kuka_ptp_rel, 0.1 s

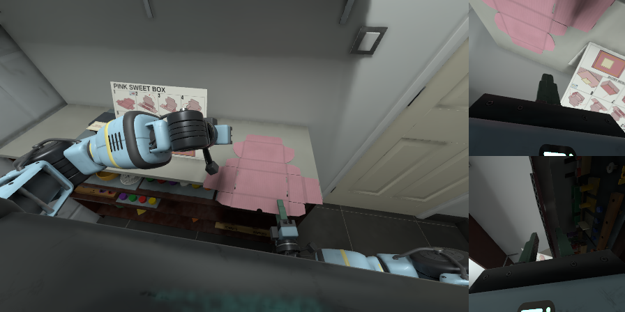R joints 55 32 -114 105 -58 -88 26, 400 -110 846, 99 16 -3, -3 -1 -100, 35. L joints 78 37 -68 125 33 -89 80, 499 112 1062, 71 -13 -69, 1 98 -18, 0. Torso joints 496. Base. Head 9 49. Camera 119 12 1418, 65 10 -75, 15 -99 0

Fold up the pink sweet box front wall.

R: PTP_REL {A1 0.70, A2 -0.59, A3 0.18, A4 -2.14, A5 0.08, A6 0.89, A7 1.39}
